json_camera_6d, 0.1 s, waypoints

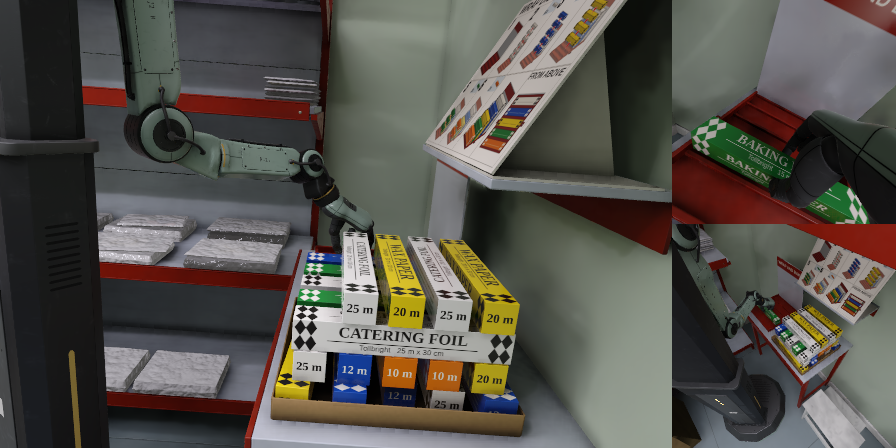R 38 73 1206, -6 89 45, 100 7 0, 23, tips 19 29 148, 19 88 150, 8 54 75, -13 52 67. Base. Camera 1210, 7 -97 -25
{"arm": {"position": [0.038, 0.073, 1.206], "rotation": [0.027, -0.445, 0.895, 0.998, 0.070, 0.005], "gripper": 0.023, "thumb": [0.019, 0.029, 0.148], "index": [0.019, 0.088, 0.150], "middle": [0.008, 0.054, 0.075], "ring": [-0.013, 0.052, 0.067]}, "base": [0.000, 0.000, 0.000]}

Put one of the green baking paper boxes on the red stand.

{"arm": {"position": [0.038, 0.082, 1.209], "rotation": [0.027, -0.440, 0.898, 0.997, 0.072, 0.005], "gripper": 0.009, "thumb": [0.019, 0.032, 0.148], "index": [0.020, 0.083, 0.149], "middle": [0.008, 0.054, 0.076], "ring": [-0.013, 0.052, 0.067]}, "base": [0.000, 0.000, 0.000]}
